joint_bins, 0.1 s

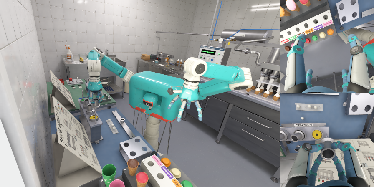R joints 124 58 -102 92 124 -84 32, 471 -194 336, 1 1 -100, 94 34 1, 30, tips 0 -20 122, 22 0 123, 0 23 123, -21 0 123. L joints 137 81 -107 101 -53 98 -47, 390 322 417, 0 0 -100, 0 -100 0, 126, tips 0 73 123, 73 0 123, 0 -73 123, -73 0 123. Torso joints 399. Base. Camera 988 439 736, -79 -48 -39, -55 83 8

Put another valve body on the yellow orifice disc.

126 137 125 138 124 132 127 30 128 128 128 128 128 128 128 128 128 128 128 128 128 128 128 128 128 128 128 255 128 128 128 128 128 128 128 128 128 128 128 128 128 128 128 128
